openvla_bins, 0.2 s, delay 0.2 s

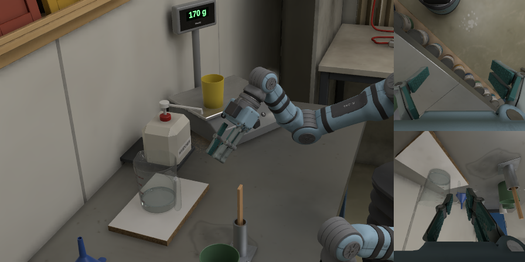R 53 56 1443, -55 84 -1, 61 39 -69, 28. L 263 393 1050, 4 88 47, 38 42 -82, 120. Camera 918, -4 -88 -47

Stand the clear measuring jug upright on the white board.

done
